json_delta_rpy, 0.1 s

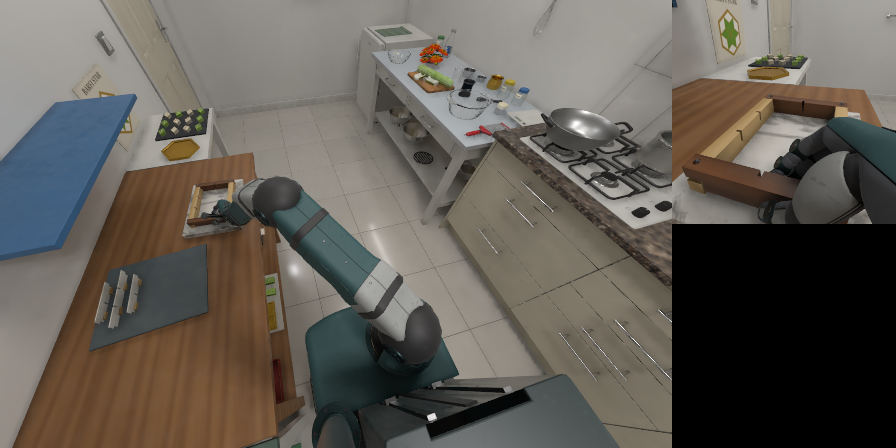R 646 482 44, 6 66 -75, 100 -7 2, 16, tips 16 31 125, 24 62 125, 6 62 125. Base. Camera 11 155 753, 56 -15 -81, -25 -97 0

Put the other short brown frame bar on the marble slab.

{"arm": {"position": {"x": -0.3, "y": 0.0, "z": -0.1}, "grip": 0.00, "thumb": {"thumb_x": 0.1, "thumb_y": -3.6, "thumb_z": 1.4}, "index": {"index_x": 0.9, "index_y": 2.5, "index_z": 1.3}, "middle": {"middle_x": 0.2, "middle_y": 2.3, "middle_z": 1.1}}}
